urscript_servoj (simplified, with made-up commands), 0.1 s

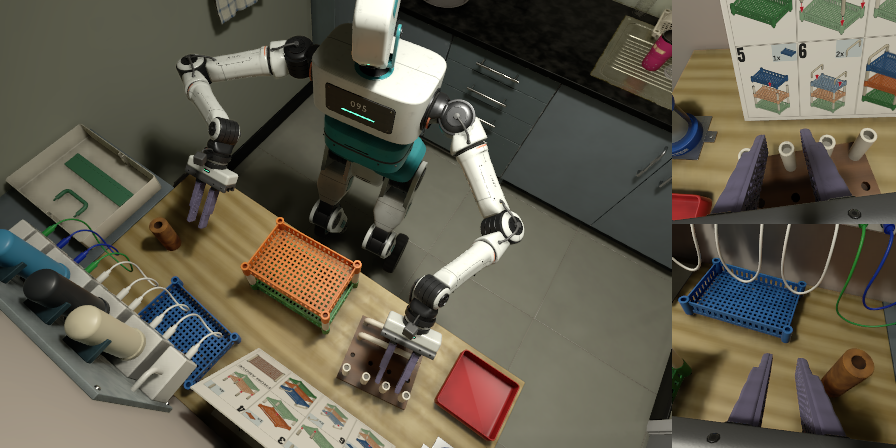R joints 78 59 -71 119 -131 79 62, 575 -261 187, 70 -3 -71, -4 -100 1, 28. L joints 54 49 -43 86 -135 65 28, 687 376 126, 70 3 -71, 5 -100 0, 40. Torso joints 345. Base. Camera 862 312 1163, -42 -22 -88, -48 88 1
right: servoj([1.3551, 1.0221, -1.2424, 2.0769, -2.2883, 1.3708, 1.0792])
right: rq_move(199)
left: servoj([0.9454, 0.8612, -0.7438, 1.4988, -2.3518, 1.1381, 0.4915])
left: rq_move(176)
set_torso([0.345])
set_base([0.000, 0.000, 0.0000])

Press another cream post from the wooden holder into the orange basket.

right: servoj([1.3557, 1.0194, -1.2434, 2.0775, -2.2904, 1.3743, 1.0818])
set_base([0.000, 0.000, 0.0001])
